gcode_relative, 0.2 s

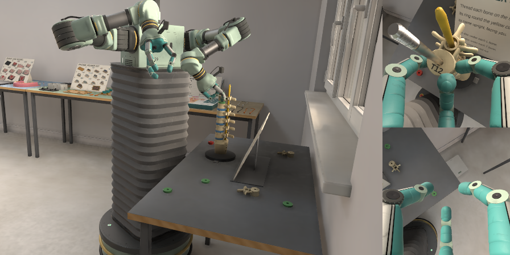R 527 -325 436, 58 -14 -80, -48 -85 -20, 44, tips 0 -30 147, 26 15 147, -26 15 147. L 389 129 280, 23 65 -72, 97 -18 15, 34, tips 0 23 134, 26 -19 149, 18 11 95. Base. Camera 1397 -965 523, -71 65 -25, 66 75 5

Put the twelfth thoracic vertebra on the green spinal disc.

T1 G91 G1 X0.0 Y0.4 Z0.1
T2 G91 G1 X0.1 Y0.2 Z-2.0 A0.0 B0.0 C0.0 S19.3
